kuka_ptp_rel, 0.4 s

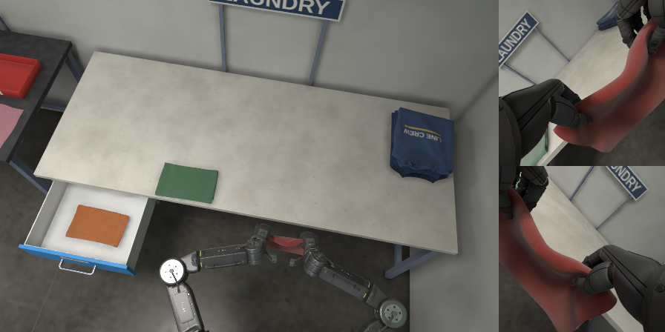R joints 100 39 -92 111 55 -71 70, 564 -80 937, 17 3 -98, 97 16 17, 2, tips 16 33 104, 20 48 106, 4 47 105, -10 43 101, -23 42 92. L joints 97 39 -89 111 54 -72 68, 566 75 937, 17 -3 -98, -97 18 -18, 3, tips 13 -28 106, 18 -44 106, 1 -42 106, -10 -38 101, -23 -40 92. Torso joints 582. Base. Camera 97 94 2467, 45 6 -89, 18 -98 2

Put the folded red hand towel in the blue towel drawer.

R: PTP_REL {A1 0.01, A2 0.14, A3 0.02, A4 0.14, A5 0.00, A6 0.01, A7 0.01}
R: GRIP(0.0)
L: PTP_REL {A1 0.05, A2 -0.08, A3 0.00, A4 0.05, A5 -0.02, A6 -0.11, A7 0.08}
L: GRIP(0.0)
SET_base({forward 0.9, left 112.5, turn_left -0.01})
